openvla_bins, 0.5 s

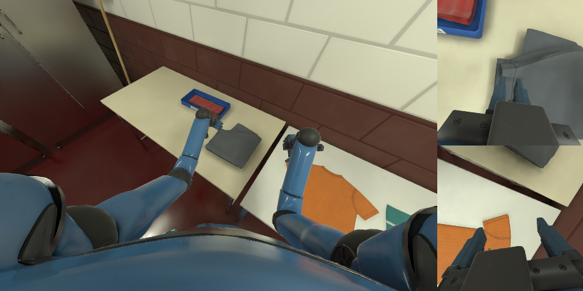R 353 27 748, 12 25 96, 2 -97 25, 94. L 1 -118 904, 32 11 94, 81 49 -34, 17. Base. Camera 1647, 0 -56 -83

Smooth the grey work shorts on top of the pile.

128 146 154 128 128 128 254 128 146 155 128 128 128 46 128 128 128
